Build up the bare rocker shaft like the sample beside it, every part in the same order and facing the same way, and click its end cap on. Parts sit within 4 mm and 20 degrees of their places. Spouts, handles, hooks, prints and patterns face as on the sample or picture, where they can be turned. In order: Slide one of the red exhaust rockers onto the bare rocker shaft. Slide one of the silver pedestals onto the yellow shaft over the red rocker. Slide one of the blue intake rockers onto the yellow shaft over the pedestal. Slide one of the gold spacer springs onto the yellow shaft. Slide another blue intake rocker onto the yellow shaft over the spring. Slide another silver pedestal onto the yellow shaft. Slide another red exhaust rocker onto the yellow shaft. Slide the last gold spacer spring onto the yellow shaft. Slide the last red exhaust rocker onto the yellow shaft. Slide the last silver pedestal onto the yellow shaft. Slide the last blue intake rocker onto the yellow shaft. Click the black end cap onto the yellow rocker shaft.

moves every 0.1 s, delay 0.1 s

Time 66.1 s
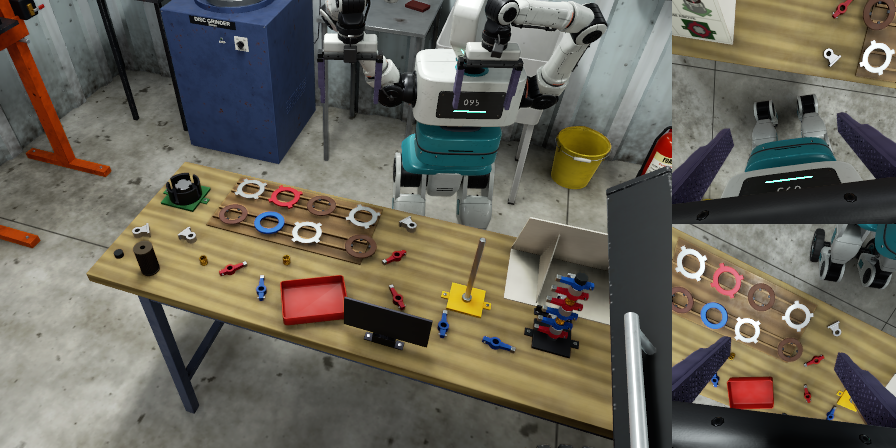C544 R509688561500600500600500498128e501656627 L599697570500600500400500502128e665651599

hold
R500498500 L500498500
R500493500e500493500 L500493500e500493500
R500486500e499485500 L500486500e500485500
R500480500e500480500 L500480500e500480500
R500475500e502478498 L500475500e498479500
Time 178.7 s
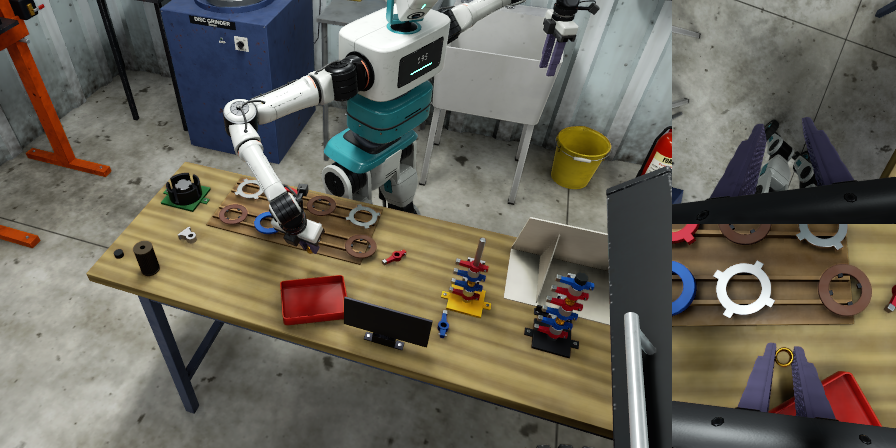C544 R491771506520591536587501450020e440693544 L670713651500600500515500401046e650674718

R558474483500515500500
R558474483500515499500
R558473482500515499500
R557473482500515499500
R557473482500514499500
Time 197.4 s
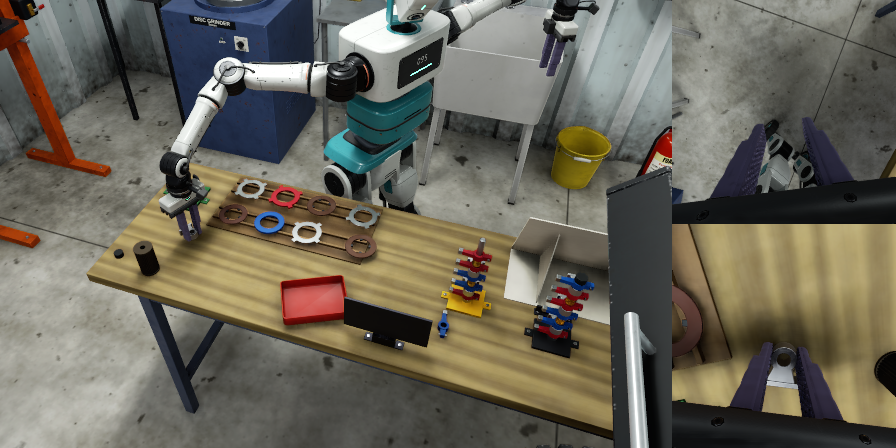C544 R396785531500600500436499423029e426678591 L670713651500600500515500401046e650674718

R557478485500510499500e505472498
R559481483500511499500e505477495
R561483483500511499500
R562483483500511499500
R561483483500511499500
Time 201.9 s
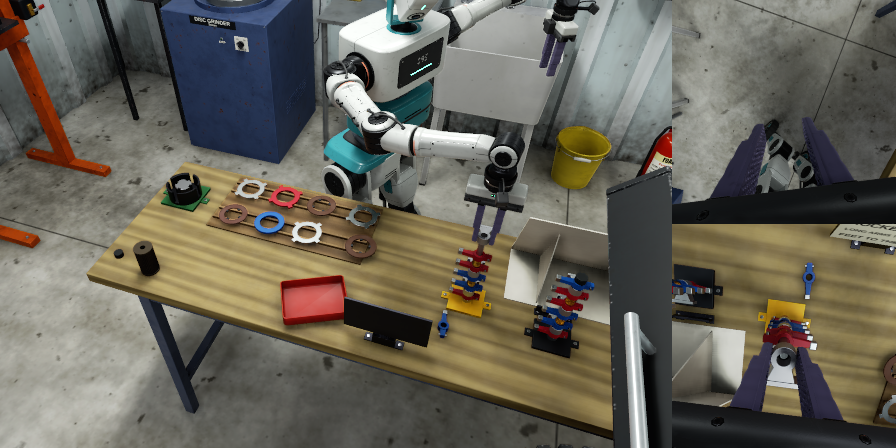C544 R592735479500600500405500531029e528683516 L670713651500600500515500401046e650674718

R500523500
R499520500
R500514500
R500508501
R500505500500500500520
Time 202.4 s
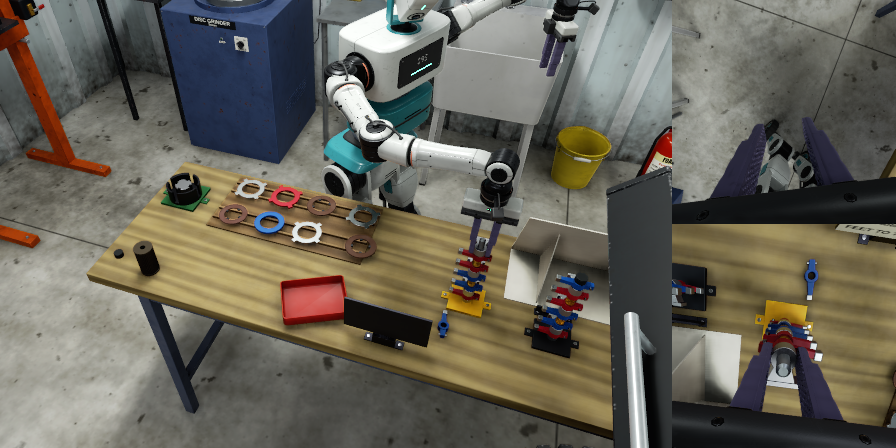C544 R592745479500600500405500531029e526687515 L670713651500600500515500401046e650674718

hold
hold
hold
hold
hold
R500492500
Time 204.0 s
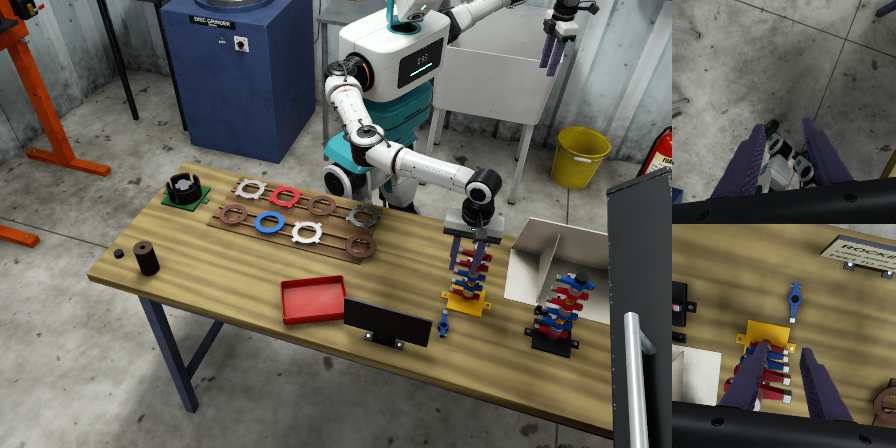C544 R579759468500600501403499524038e520694514 L670713651500600500515500401046e650674718

R491556492499497500500
R492549493499497500500
R494539494
R496527496500499499500
R498516498
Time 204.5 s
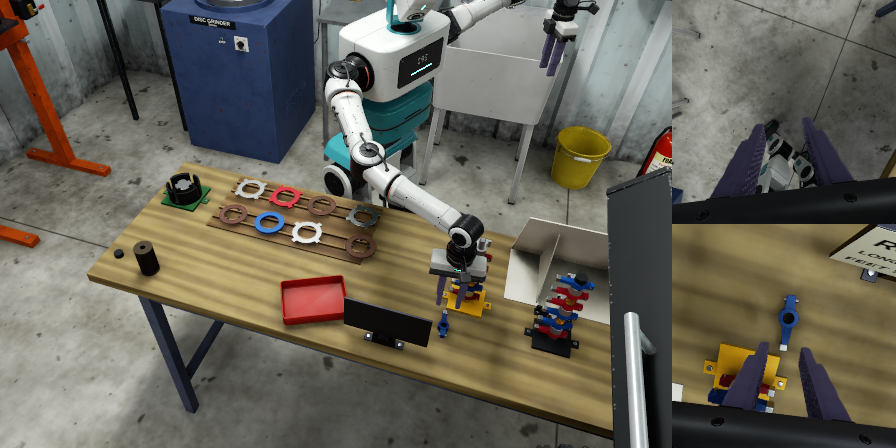C544 R575783464499600500402499520038e522704515 L670713651500600500515500401046e650674718

R499507499499499500500
hold
R500500500500500500500
hold
hold
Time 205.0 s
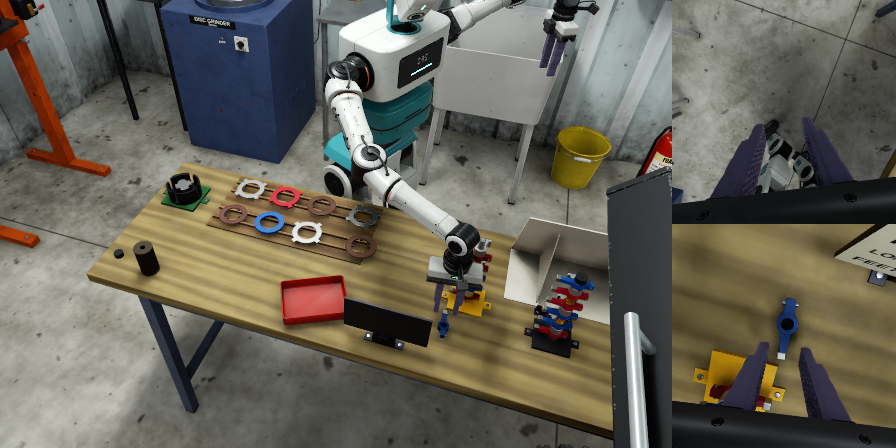C544 R575786464500600500402500519038e522705516 L670713651500600500515500401046e650674718

R500509500
R500519500
R501519500
R501513499500501500462
R500507499
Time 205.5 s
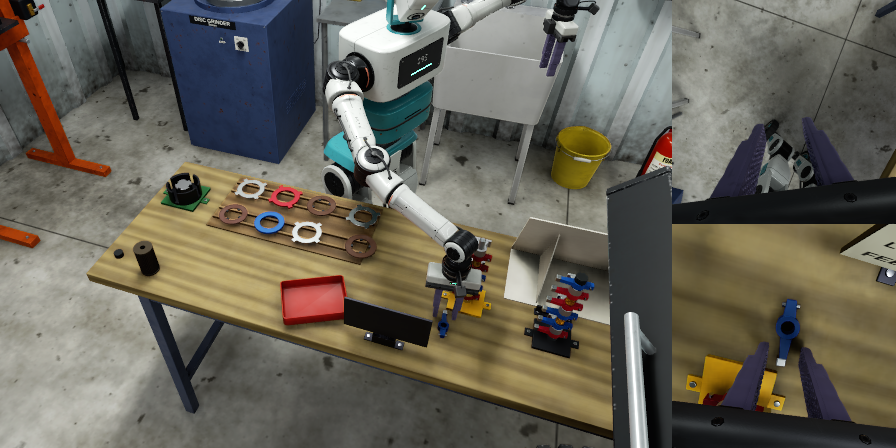C544 R575792464500600500402500519038e525708517 L670713651500600500515500401046e650674718

R500503500
hold
hold
hold
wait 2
R500492500500499500500
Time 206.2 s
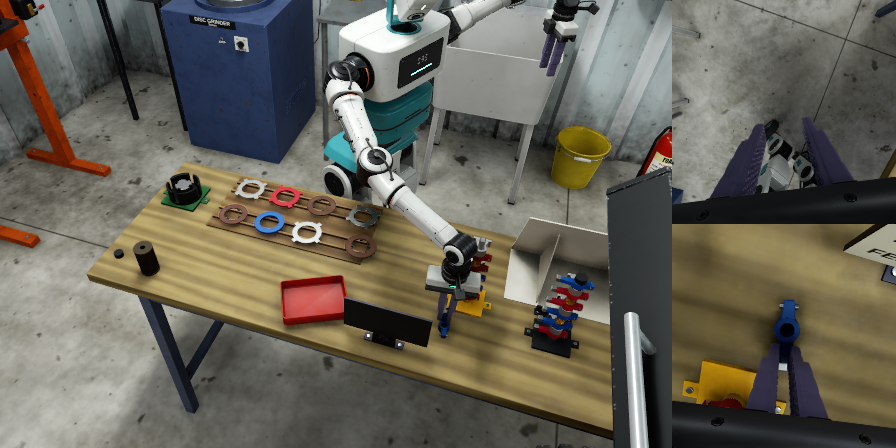C544 R575794464500600500402500520012e525709517 L670713651500600500515500401046e650674718

R500483500500498500500
R501467500500494500500
R501454502500490500500
R502446503500483500500
R502444504500476500500
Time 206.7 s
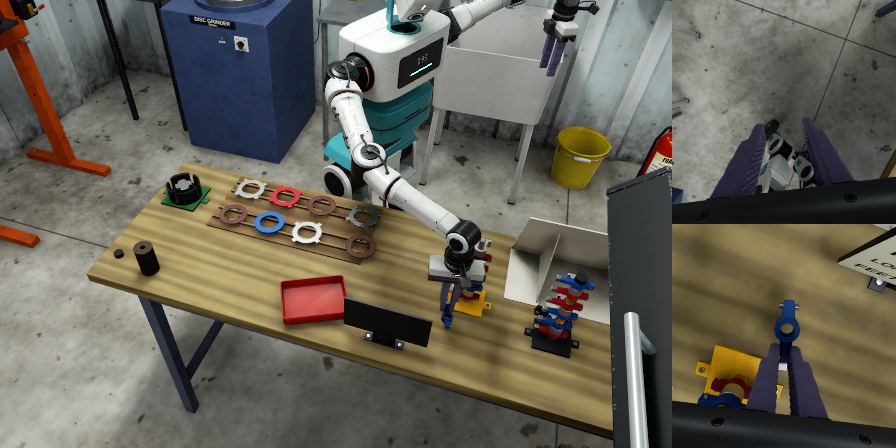C544 R575774464500600500400500503012e519700514 L670713651500600500515500401046e650674718

R502447506501469500500
R503453508501464500500
R504457510500461500500
R505459512500459500500
R506458514500460500500
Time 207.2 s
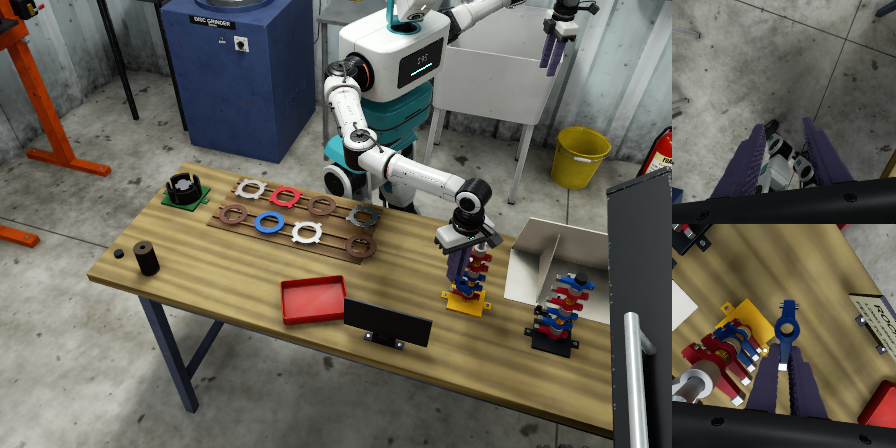C544 R577750468500600500416500445012e516689513 L670713651500600500515500401046e650674718

R507458515500462500500
R506462514500468500500
R505468512500474500500
R504477508501482500500
R503487505501489500500
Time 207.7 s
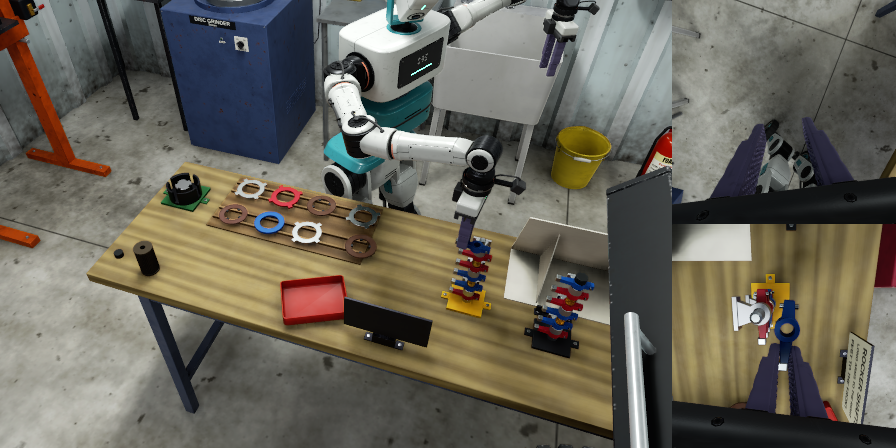C544 R580729476500600500465500406012e517681513 L670713651500600500515500401046e650674718

R501494503500495500500
hold
hold
hold
R504501503500502500500
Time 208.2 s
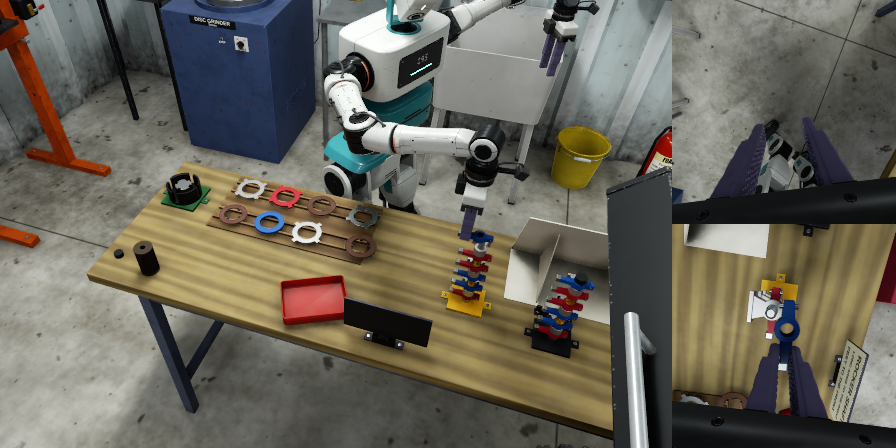C544 R580728477500600500470500405012e517680513 L670713651500600500515500401046e650674718

R507502507500503500500
R509504510500504500500
R509504510500504500500
R506505507
R504506504500501500500
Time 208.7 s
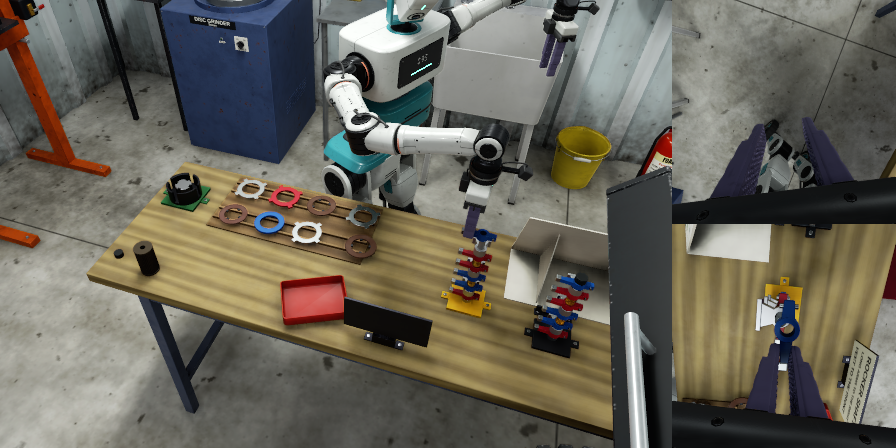C544 R584729481500600500464500407012e519681514 L670713651500600500515500401046e650674718

R502507501
R501507500
R500510500
R499513500
R500515500
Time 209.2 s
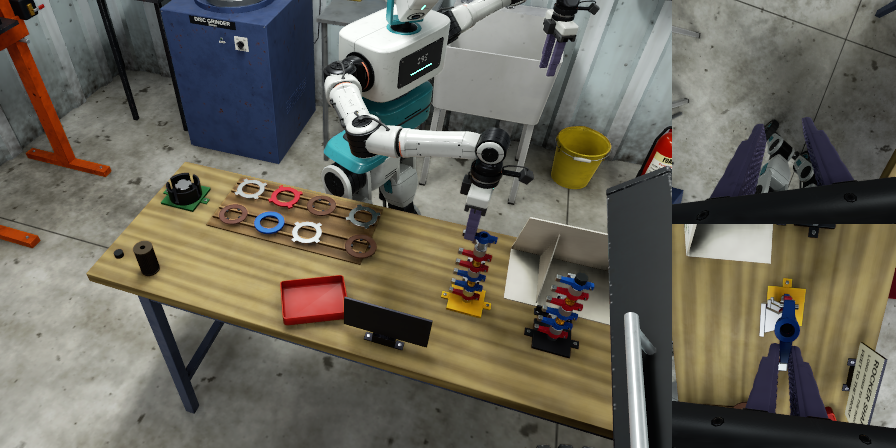C544 R584734482500600500464500407012e518684513 L670713651500600500515500401046e650674718

R500513500
R500509500500501499500
R500505500500501499519
R500502500500500500500
hold
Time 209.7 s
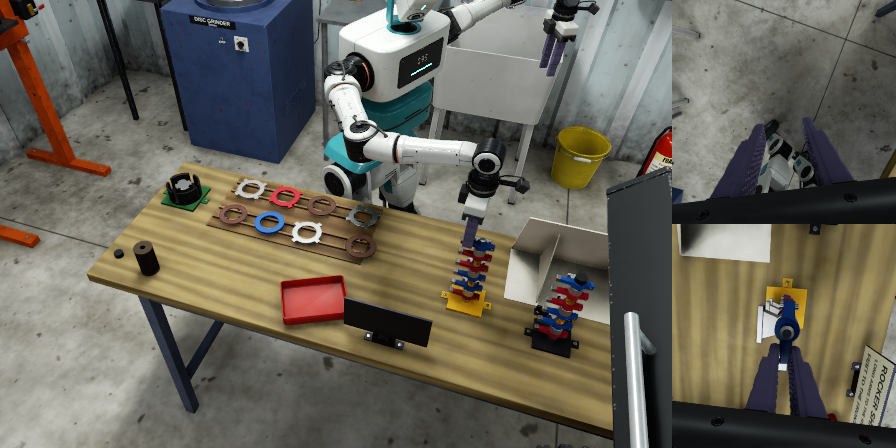C544 R584739482500600500463500407012e517686513 L670713651500600500515500401046e650674718

hold
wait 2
R500500500
hold
hold
R499492500
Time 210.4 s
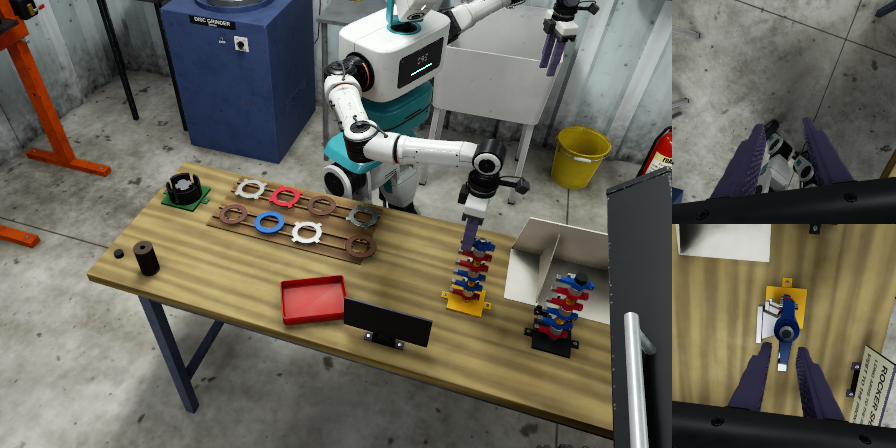C544 R584740482500600500463500407031e517686513 L670713651500600500515500401046e650674718

R497483500
R489471498500498501500
R477465495501495502500
R460472491501492503500e479483498
R445485488502490505500e466485499
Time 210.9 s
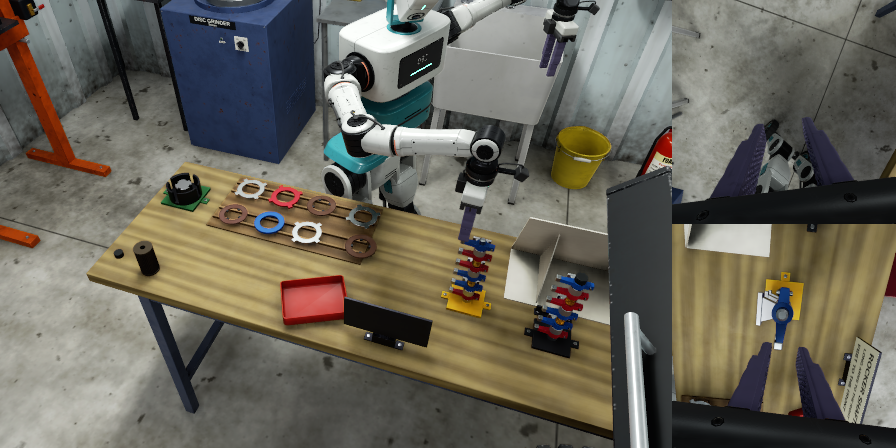C544 R574726479497600501470500405031e512679513 L670713651500600500515500401046e650674718

R439493487502489506500e462487501
R439496487502489506500e462493503
R439496487501489506500e465496503
R439497486501489506500e465495506
R439497486501489506500e467497507
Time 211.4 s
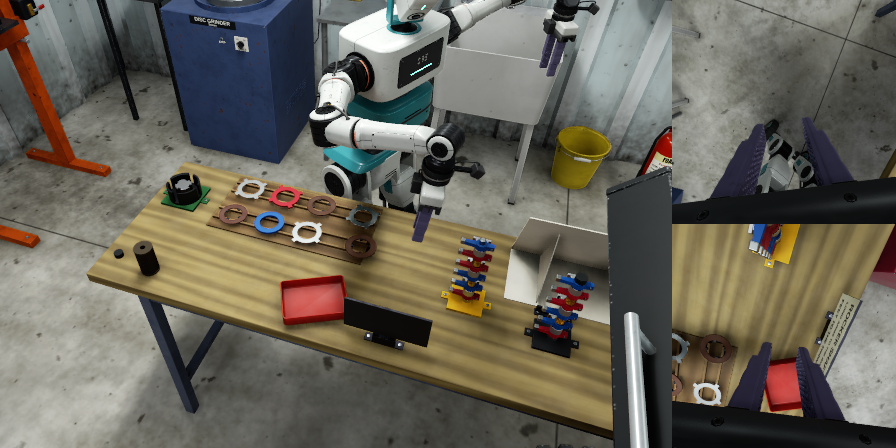C544 R540723471486599501491500400031e491675514 L670713651500600500515500401046e650674718

R439497486501489506521
R439497486500489506500
R439497485499489506500
R438497486499488506500
R439496486500488506500
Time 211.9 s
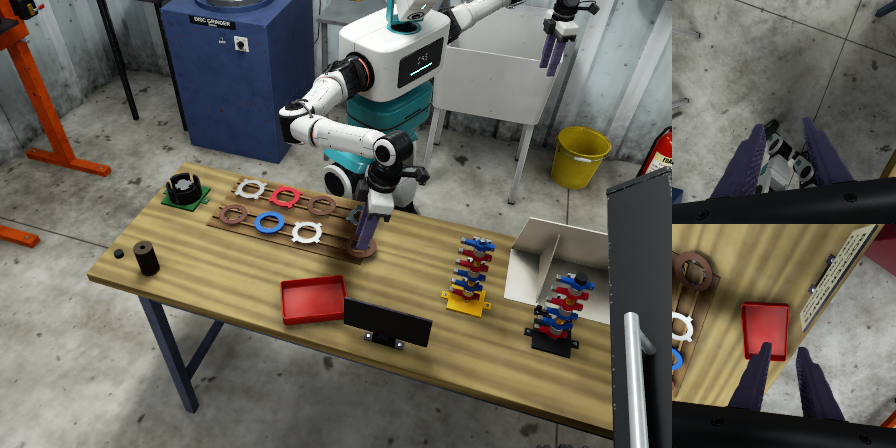C544 R510722463477597497510500401039e474677518 L670713651500600500515500401046e650674718

R439496485499489506500
R439496485498489506500
R439497485498489506500
R440497485498489506500
R440497484498488506500
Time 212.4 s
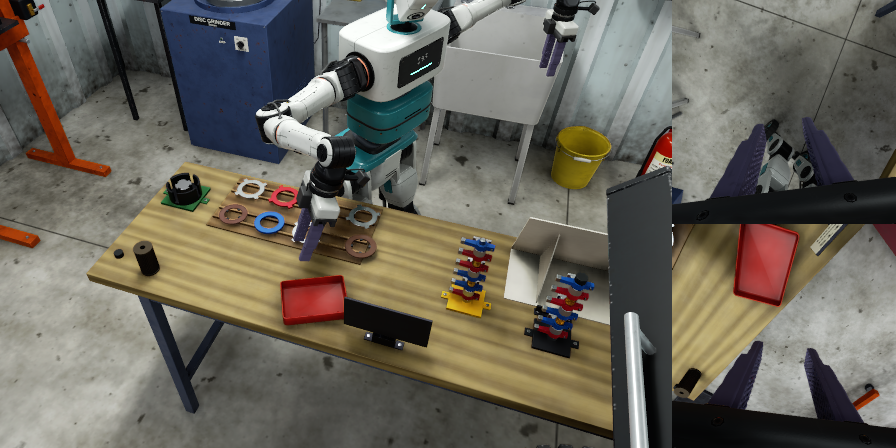C544 R476720454469595489531500405052e461682524 L670713651500600500515500401046e650674718

R440496484498488506500
R439496484498489506500
R440496484497489506500
R441496484496488506500
R442496484496489506500
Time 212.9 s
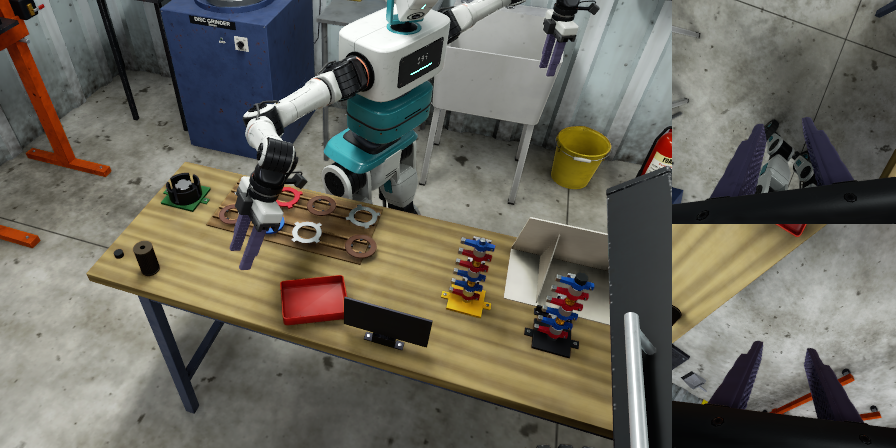C544 R439718444463590477553500415052e454685529 L670713651500600500515500401046e650674718

R449496486497490505500
R459497488497492504500
R472497491497494503500
R484498494
R493499496499499501500
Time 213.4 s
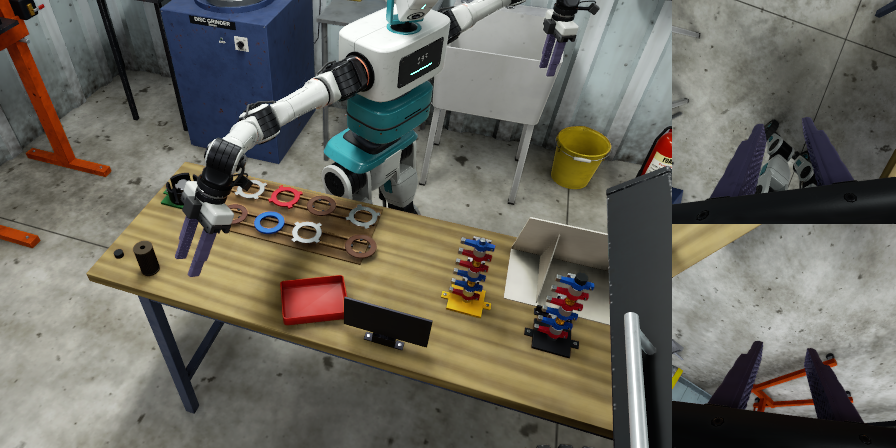C544 R419717439462587469564500423052e454685529 L670713651500600500515500401046e650674718

hold
hold
hold
B500500499
B500500492
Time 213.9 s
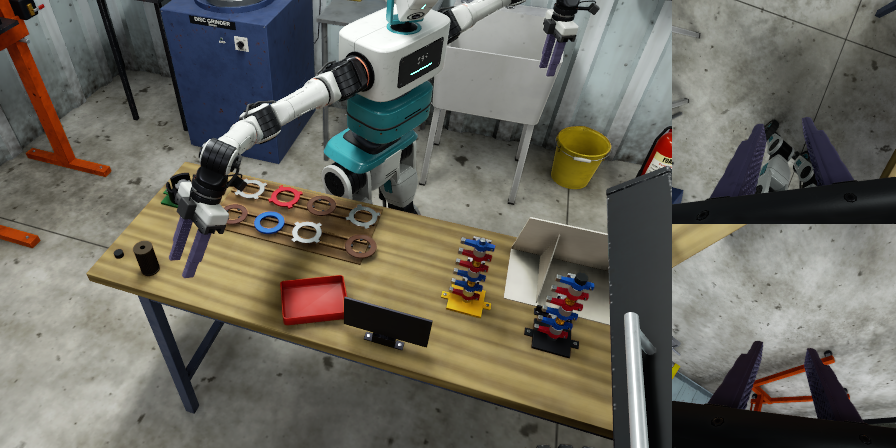C544 R418716439461587468564500423052e454685529 L670713650500600500514500401046e650674718

B500500479
R499500501 B500500464
R498500501 L499500499 B500500451
R498500501 B500500441
L500500499 B500500433
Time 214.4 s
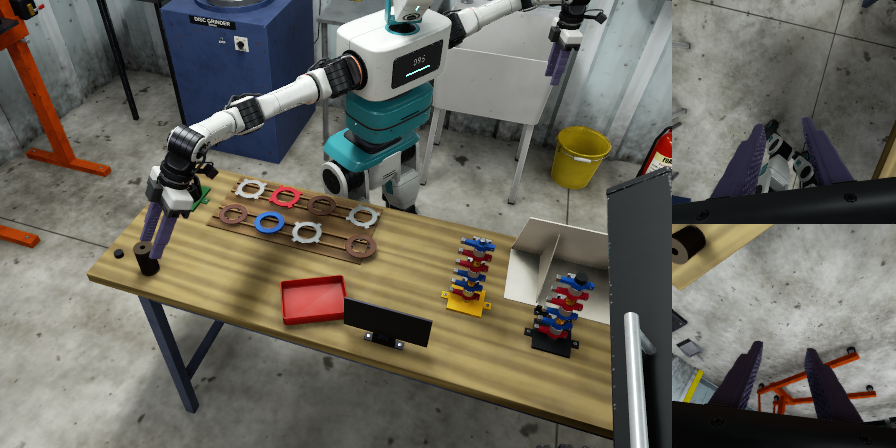C544 R389716458457587474552500414052e438685543 L670713630500600500500500400046e660674700

B500500430
R499501500 B500500430
B500500433
B500500440
R501499500 B500500450
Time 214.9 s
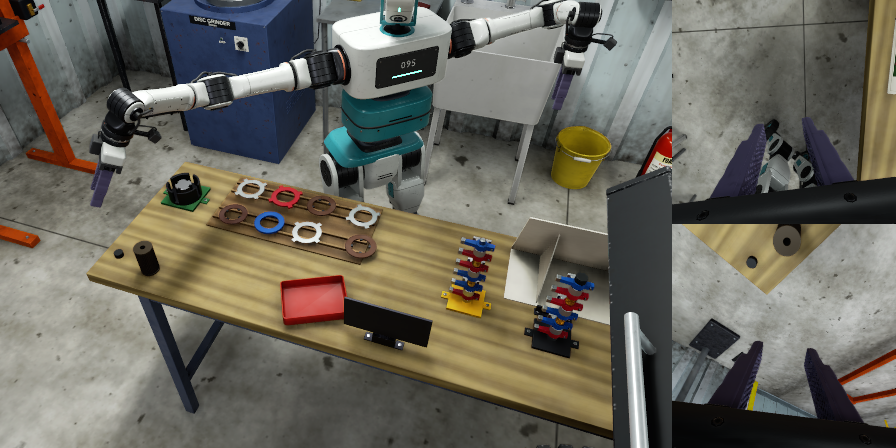C544 R347716502452587486528500404052e416685572 L662713596500600500474500403046e671674665

B500500462
R501500499 B500500475
R501500498
R501500498 L501500501
hold
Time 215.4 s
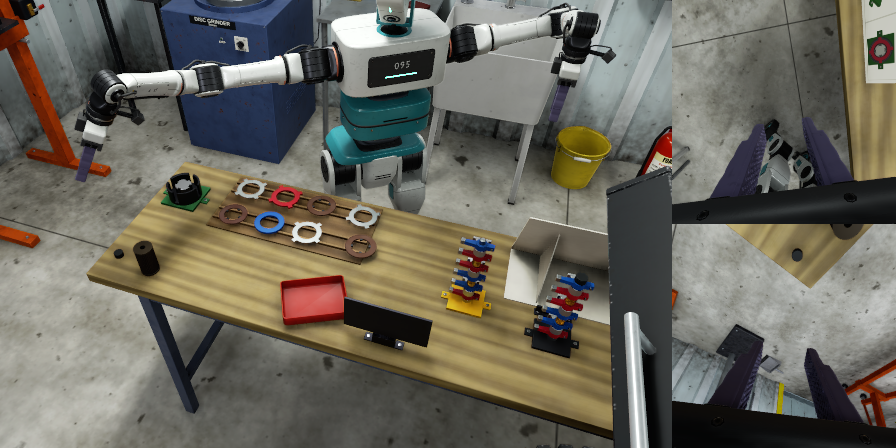C544 R337716517451587490520500402052e411685581 L658713586500600500466500406046e673674654

hold
R500500500
hold
hold
R500507500
R500517500
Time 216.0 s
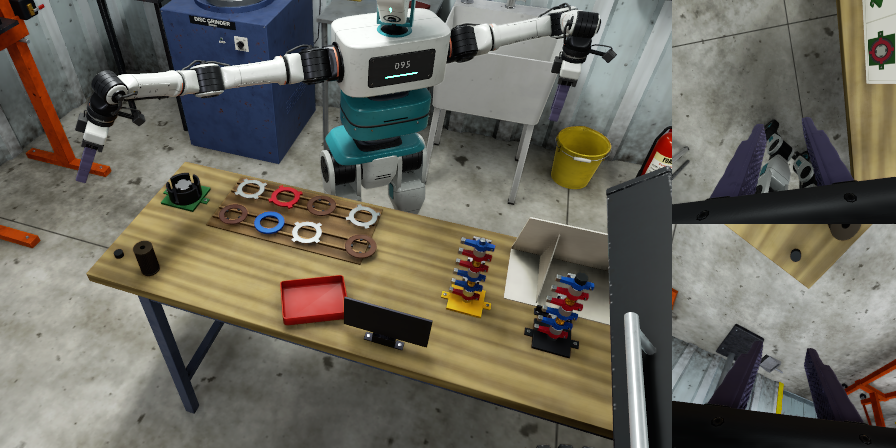C544 R337717517451587490520500402052e410685581 L658713587500600500466500406046e673674655

R500533500
R501546499
R501555499
R501559499
R501560499
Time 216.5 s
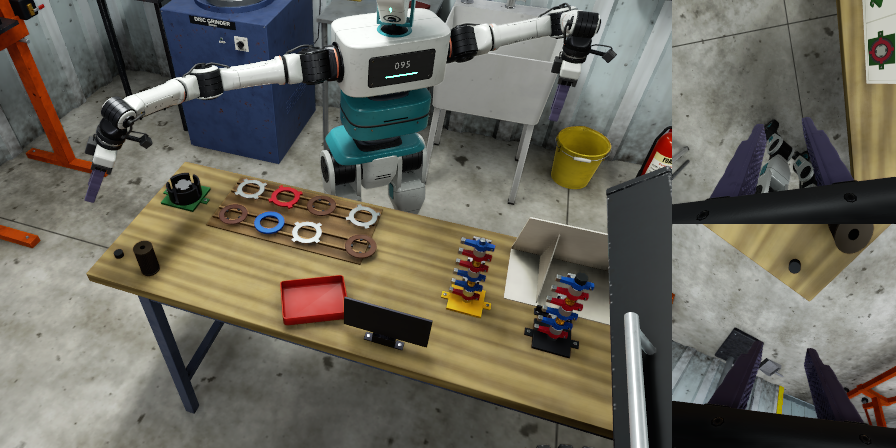C544 R337740517451586491520501402052e408690588 L658713587500600500466500406046e673674655

R501560499499499499500
R502560498
R502558498
R501550499
R501541499500499500500
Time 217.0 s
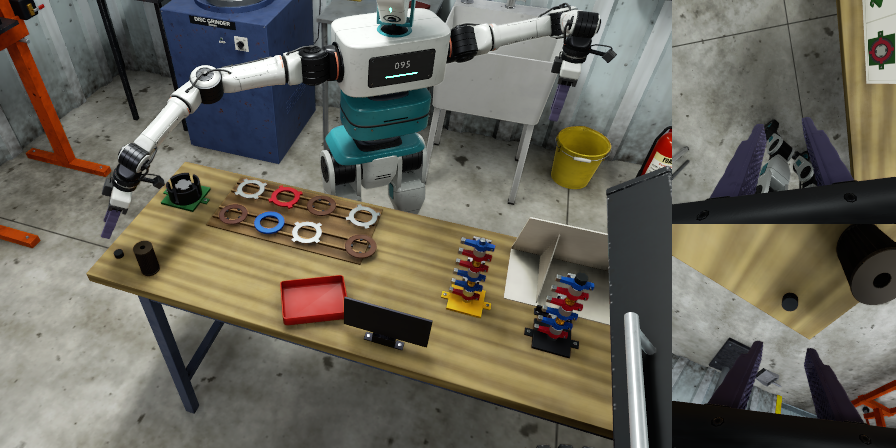C544 R338773516451587490521500402052e410691582 L658713587500600500466500406046e673674655

R501528499
R501516500
R500507500
hold
hold
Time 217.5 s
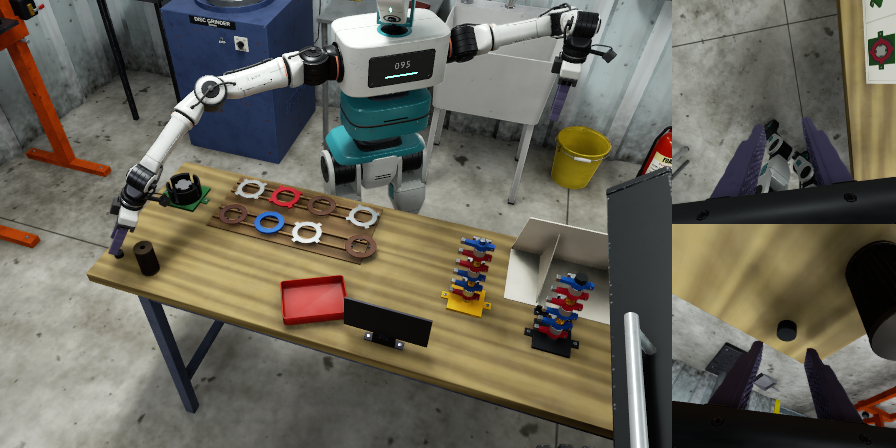C544 R338784516451587490521500402052e412693577 L658713587500600500466500406046e673674655

hold
hold
hold
R501500499
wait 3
R500510500
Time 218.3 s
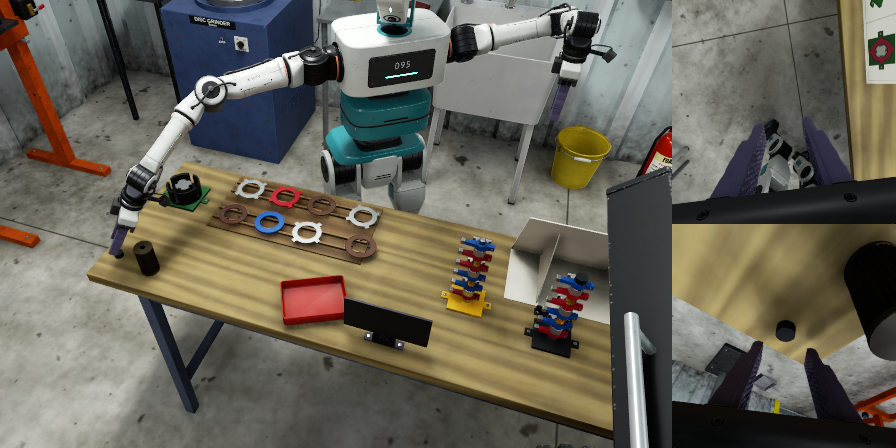C544 R338784516451587489521500402052e412693577 L658713587500600500466500406046e673674655

R499520500
R499521500
R499515500500500500460
R500507501500500500460
R500502500500500500460
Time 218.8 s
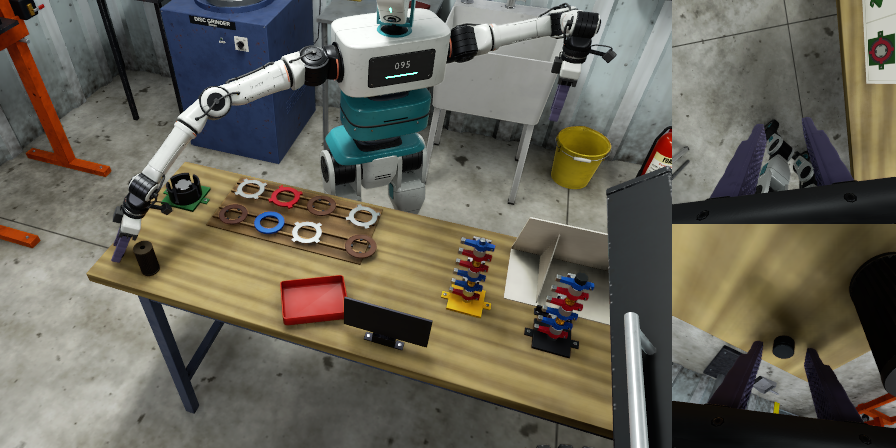C544 R338792516451587489521500402052e416698572 L658713587500600500466500406046e673674655

R500501500
R500501500500500500460
R500500500500500500472
hold
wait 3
R501492500
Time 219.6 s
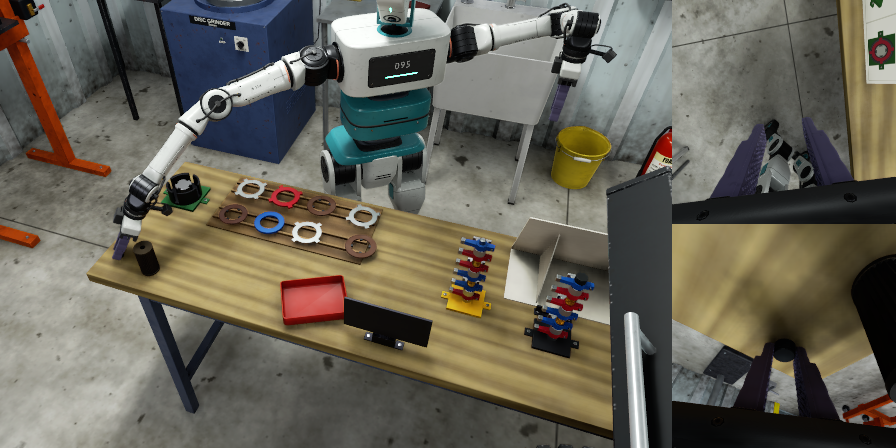C544 R338792516451587489521500402025e416698571 L658713587500600500466500406046e673674655

R502482500
R508468500500498499500
R514455497500495499500
R522448495499493500500e484489546 Le499500500
R531447494500491501500e488494542
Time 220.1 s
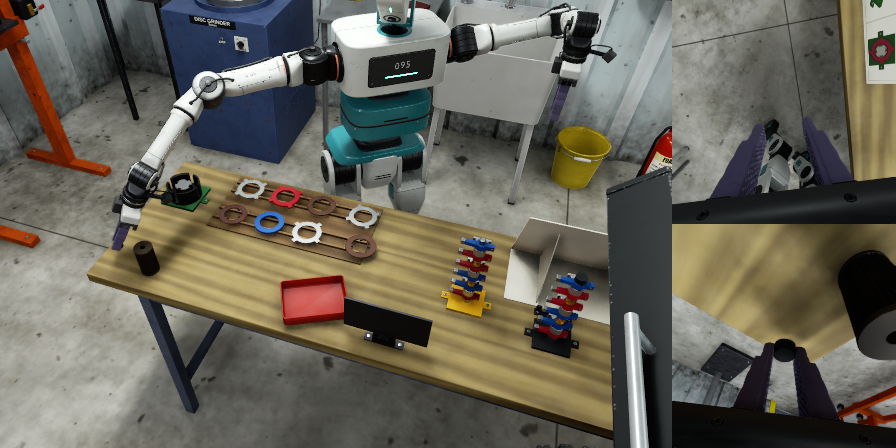C544 R344774514453587486528499404025e408691588 L658713587500600500466500406046e673674655

R541451491500489501500
R551463489500488500500
R558477489501488500500
R562487488501489499500
R564492488501489499500e499500502
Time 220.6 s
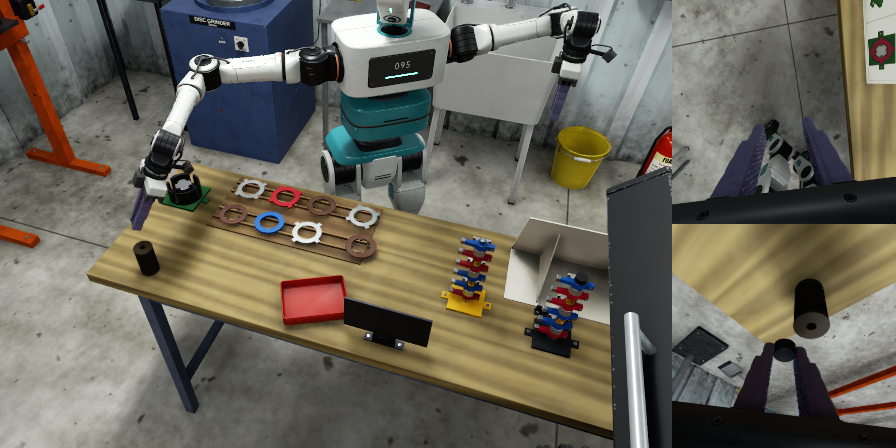C544 R369756510455586476546500411025e405689601 L658713587500600500466500406046e673674655

R566493488501488499500e500501497
R566493487500488499500e501501492
R566493487501489499500e502500487
R566492488501489499500e503499482
R566492488501488499500e504499478
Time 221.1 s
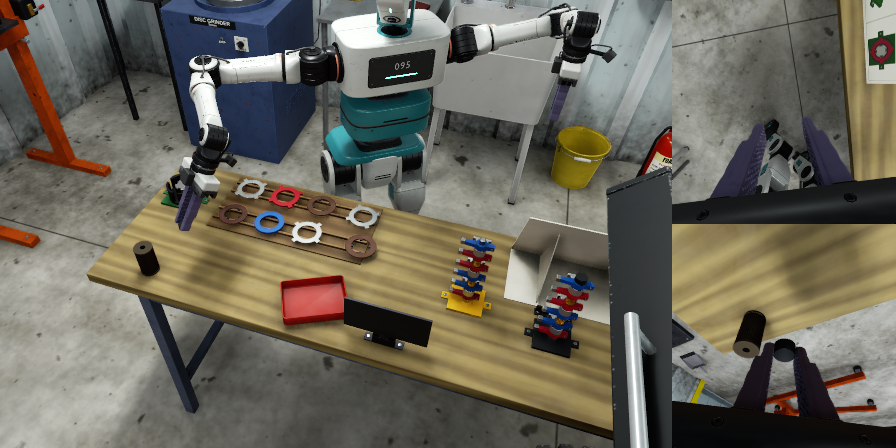C544 R404751504461586468563500423025e406689596 L658713587500600500466500406046e673674655

R565492488501488499500e506500474
R564492488500489499500
R564492488500489500500
R564492489500489500500
R564491488500489499500
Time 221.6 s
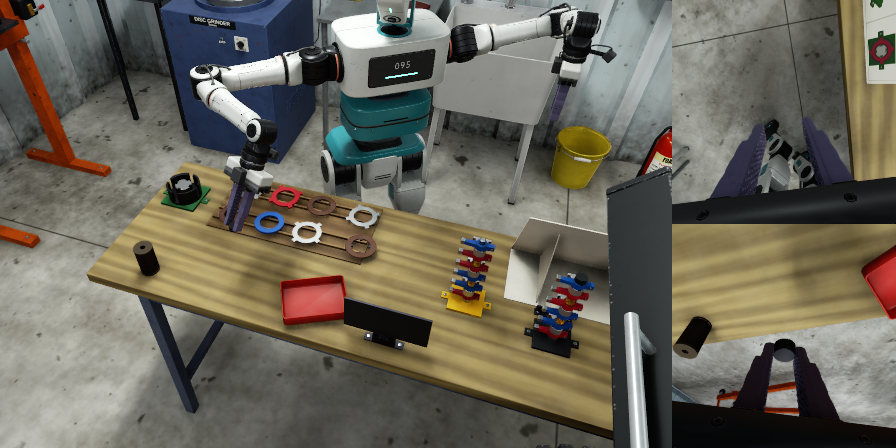C544 R440746498469586460579500438025e412689579 L658713587500600500466500406046e673674655

R564491488501489499500e520495461
R564491489501489500500e525493460
R564491489500489500500e528492461
R564491488500488500500e530492463
R564490488500488499500e534491464
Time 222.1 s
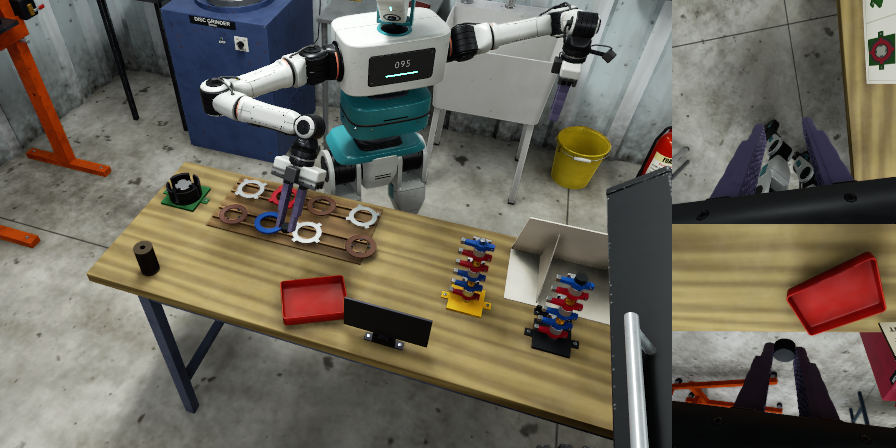C544 R476741493478587455590500456025e427685557 L658713587500600500466500406046e673674655

R564491489500489499500e537491467
R564491489499489499500
R564491489499489500500
R564490489500489500500
R564490489500488499500
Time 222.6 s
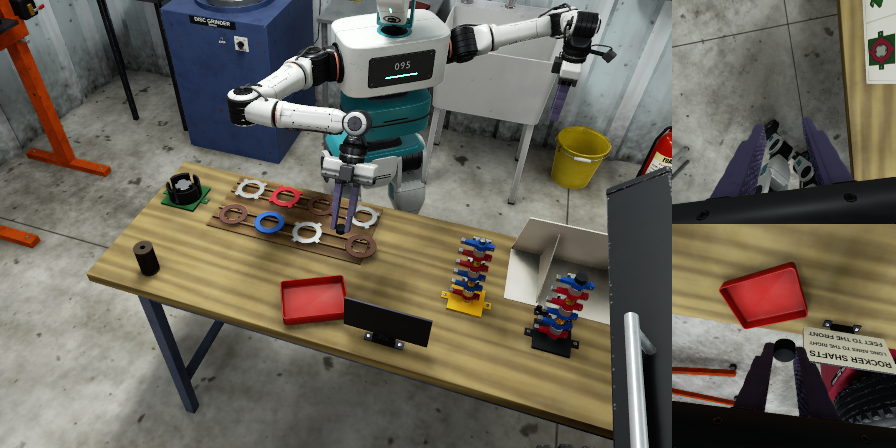C544 R512736488487587452597501476025e451681540 L658713587500600500466500406046e673674655

R564490489499488499500
R564491489499489499500
R564491488499489499500
R564490489500488500500
R564490489499488500500
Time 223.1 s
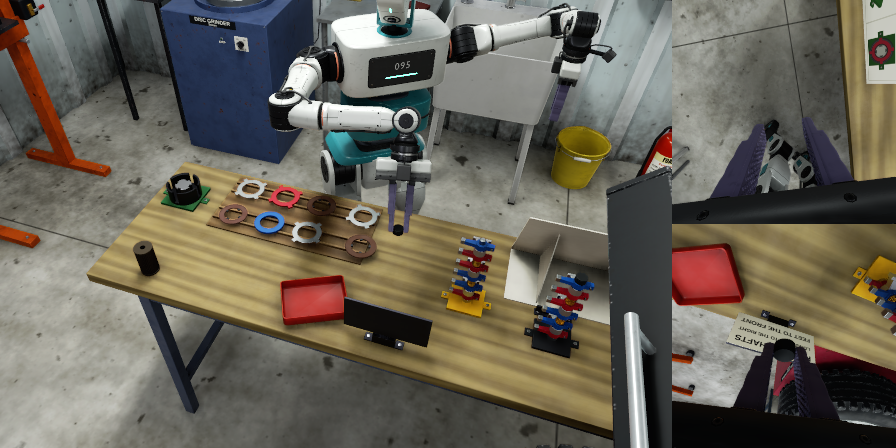C544 R547731482498587451600500497025e479678534 L658713587500600500466500406046e673674655

R564492489499489499500
R563494489499489499500
R555496490499490499500
R544498492499492499500
R530499494499495499500
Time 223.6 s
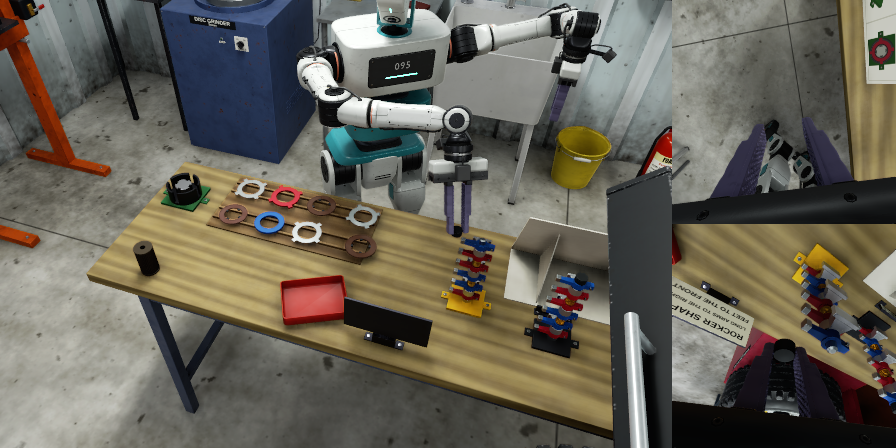C544 R582727478509587451598500518025e507677538 L658713587500600500466500406046e673674655

R518499496499497499500
R508500497
R502500499500499500500
hold
hold
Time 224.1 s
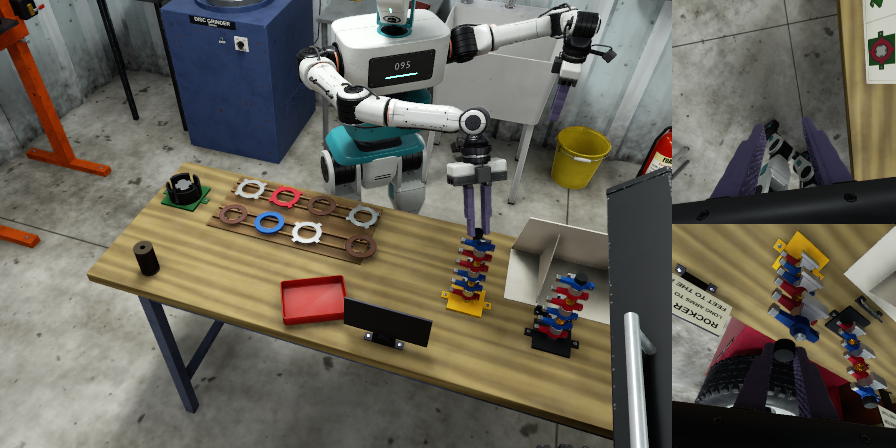C544 R588727477511587451598500521025e512678540 L658713587500600500466500406046e673674655

hold
hold
R499500500
hold
R499500500
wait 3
R504501500
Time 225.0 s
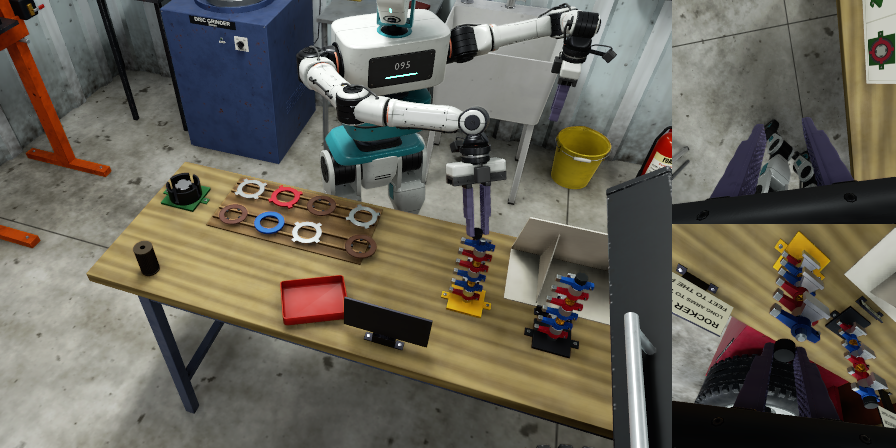C544 R587727477511587451598500521025e512678540 L658713587500600500466500406046e673674655

R508502501
R510504502
R510505502
R507505501
R505506500
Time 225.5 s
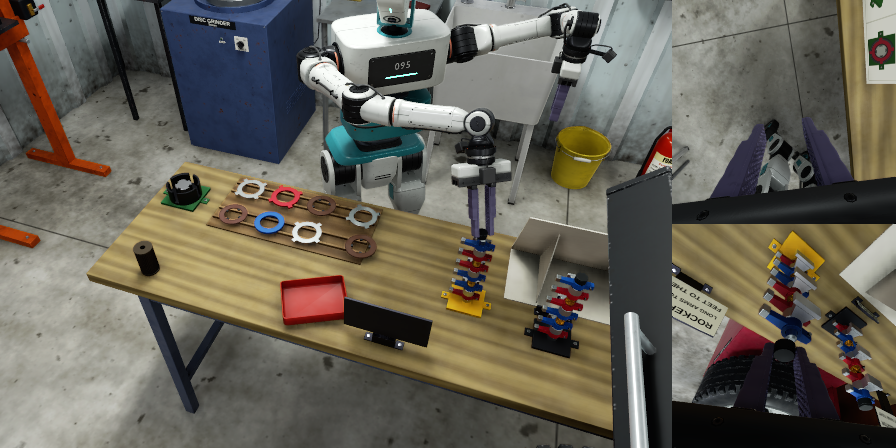C544 R591728478511587451598500521025e517679542 L658713587500600500466500406046e673674655

R502507500
R500508500
R500508500
R500508500
R500509500
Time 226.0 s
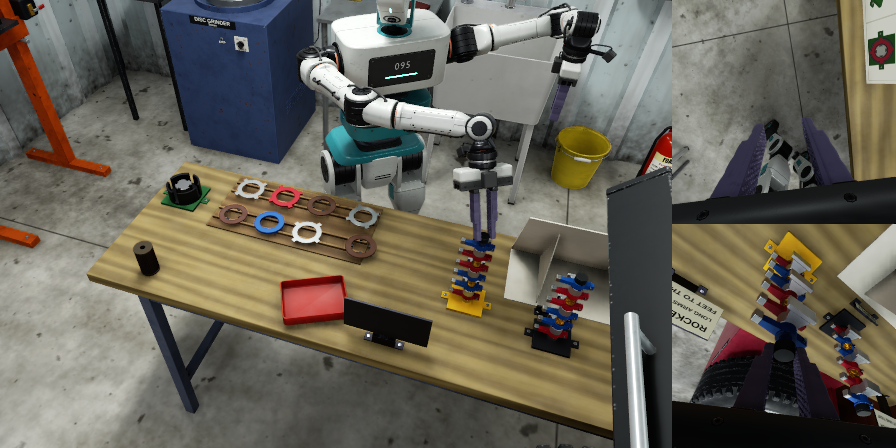C544 R592732478511587451598500521025e517681542 L658713587500600500466500406046e673674655

R500504499500500500515
hold
hold
hold
hold
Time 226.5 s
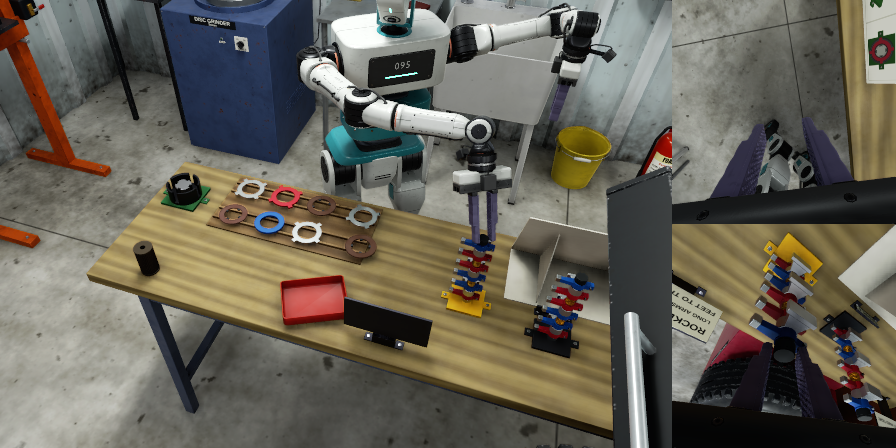C544 R592734478511587451598500521040e517681542 L658713587500600500466500406046e673674655

hold
R500498500
R500494500
R500489500
R501488499
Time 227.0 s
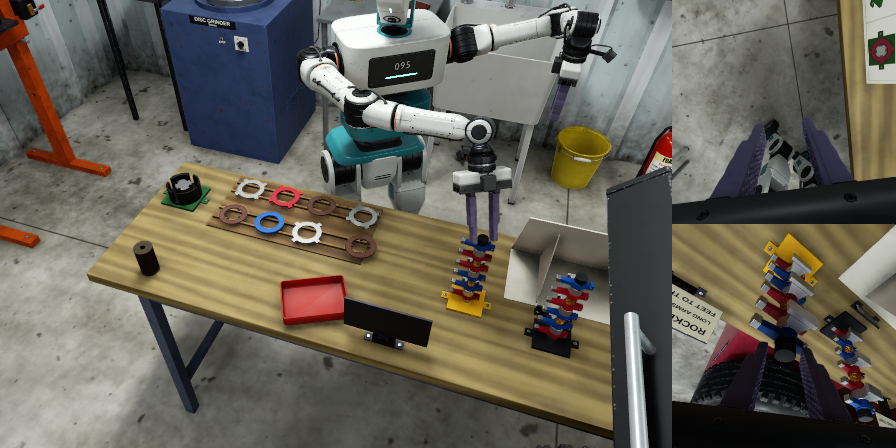C544 R592732478511587451598500521040e517680542 L658713586500600500466500406046e673674655

R501490499
hold
hold
R500500500500500500460
hold
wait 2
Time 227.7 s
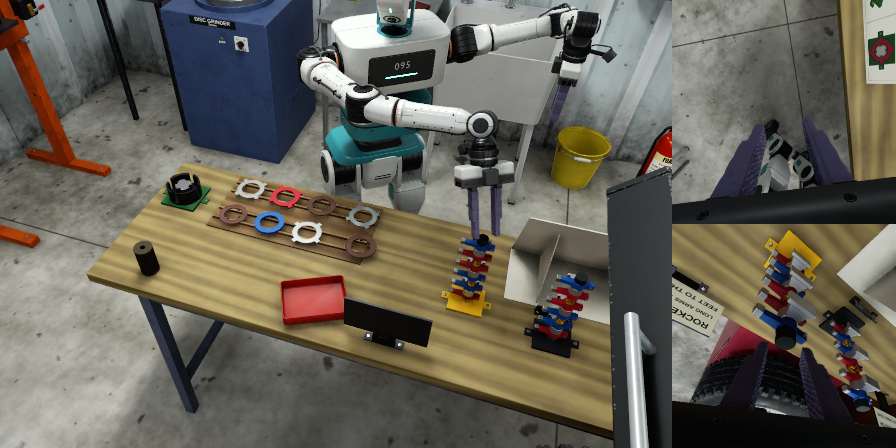C544 R592729477511587451598500521040e518679543 L658713587500600500466500406046e673674655

hold
hold
hold
hold
R500501500
R500503500
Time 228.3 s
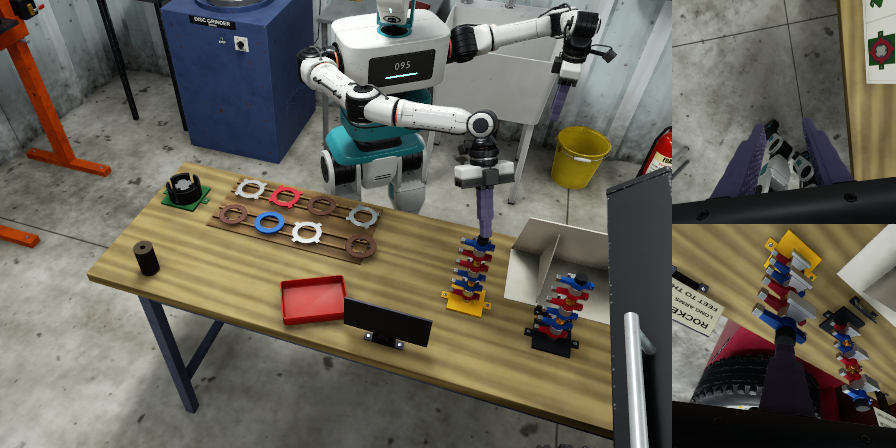C544 R592729477511587451598500521000e518679543 L658713587500600500466500406046e673674655

R500506499
R500506499
R500505500
hold
hold
